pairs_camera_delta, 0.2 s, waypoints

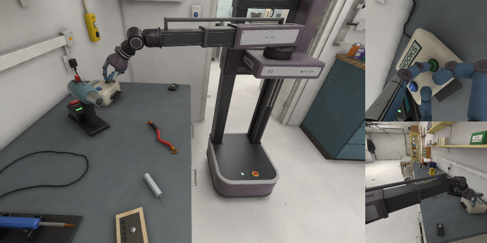R -367 -213 847, -69 54 48, 72 60 36, 10, tips 0 0 147, 17 10 108, -16 9 108. Camera 434, 2 -81 -59

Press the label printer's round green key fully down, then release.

position x=+0 y=+4 z=+4 rotation rx=-0.4 ry=+1.1 rz=-1.5 grip=+1 index index_x=+0 index_y=+0 index_z=+0 middle middle_x=+0 middle_y=+0 middle_z=+0
